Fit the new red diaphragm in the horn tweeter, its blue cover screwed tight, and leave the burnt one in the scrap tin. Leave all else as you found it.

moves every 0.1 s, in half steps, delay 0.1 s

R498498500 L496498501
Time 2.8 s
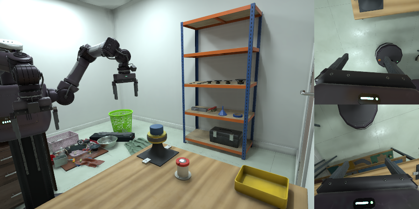C512 R385553398500600500579500561110e305469399 L456536473500600500421500439110e394469516

B502501502
R496500501 B507503508
B515506516
L502502498 B523510525
B529513532
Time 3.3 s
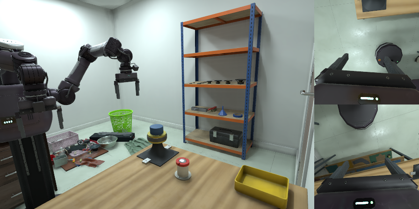C512 R394553398500600500576500565110e314470396 L461535477500600500424500435110e398469517

B535516539
R498498502 B540519544
B545521550
B548523554
B550524557
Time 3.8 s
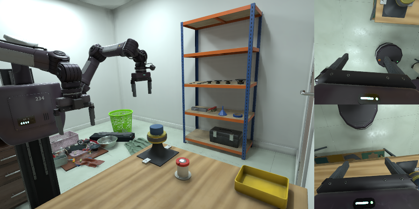C512 R424553404499600500565500576110e341470390 L479536492499600500435500424110e408469521

B552525558
B553525558
B552525558
B550525557
B548523554
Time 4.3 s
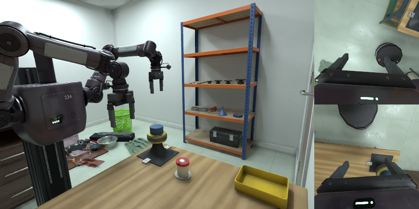C512 R470553422499600500545500589110e396469389 L501536521499600500455500411110e426469533

B545521550
B540519545
B535516539
B529513532
B522510525
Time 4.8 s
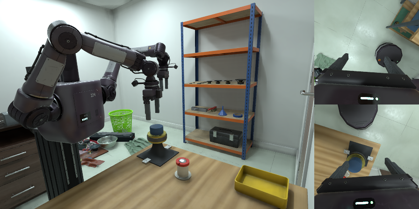C512 R497553440499600500530501596110e430469395 L512536543499600500470499404110e435469543

B515507517
B508503509
hold
hold
hold
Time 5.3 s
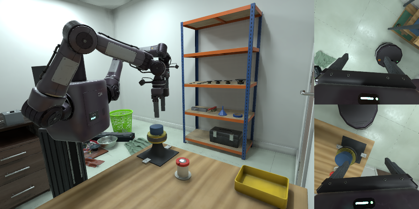C512 R501553444500600500526500596110e436469397 L513535547500600500474500404110e437469545

hold
hold
R497500495500518500475
R493498491500540500500
R492498489500560500500
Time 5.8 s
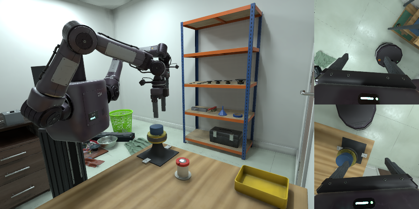C512 R501553444499600500540501592108e437470396 L513536548499600500474500404110e437469544

R494500489500578500500 L496496497
R494502487500588500500
R492502485500592500500
R492502485500596500500
R492500485500596498500
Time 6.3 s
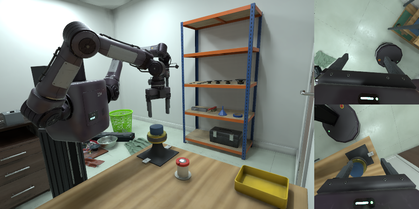C512 R500554440499600500595501532085e441474389 L513536547499600500473500404110e437469544

R492500485500596500500e509508483
R492500485500594500500e499500492
R492500487500594500500e500502490
R490500484500596500500e498502490
R492502485500596500500e500502490
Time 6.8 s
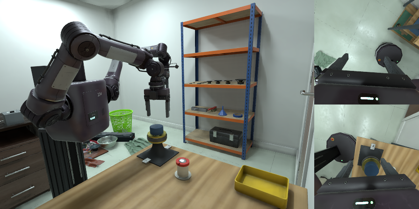C512 R498554437500600500588501453085e442475385 L513536547499600500473500404110e437469545

R492502485500596500500e500500490
R492500485500596500500e497498491
R492500485500596500500e497502491
R492500485500596500500e497500491
R492500485500594500500e497500491
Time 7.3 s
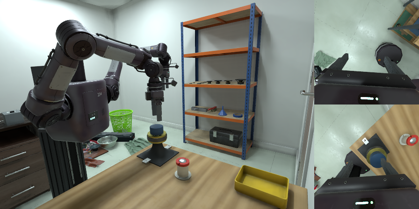C512 R497555433500600500516500401085e441475381 L513536547499600500473500404110e437469544

R492500485500594500500e497500491
R492502487500596500500e497500493
R492502485500596500500e499502492
R492502485500596500500e500502490
R492502485500596500500e500502490
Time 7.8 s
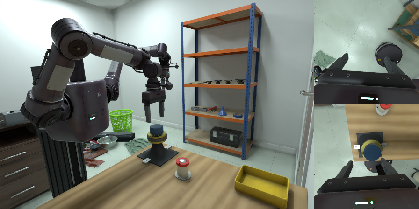C512 R496555429500600500425500433085e439475377 L513536547499600500474500404110e437469544

R492500485500596500500e495498493
R492500485500596500500e499502492
R492500485500596500500e497502491
R492502485500596500500e500504490
R492500487500594500500e495500493
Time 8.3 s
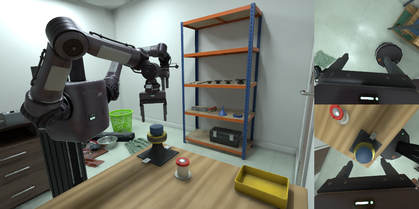C512 R494556425500600500400500510085e438475374 L513536547499600500473500404110e437469544

R490500486502594500500e500502490
R490500484502594500500e495500491
R492502485500588500500e499502492
R494502487500578500500e499502496
R495500491500558500500e496498501
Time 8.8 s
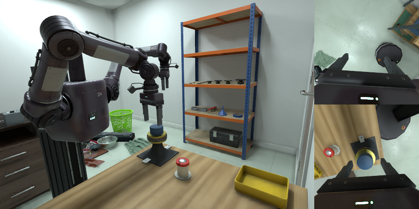C512 R493556422500600500443500582085e436475371 L513535547499600500474500404110e437469544

R495500493500536500500e498498502
R496498497500518500500
hold
hold
hold
hold
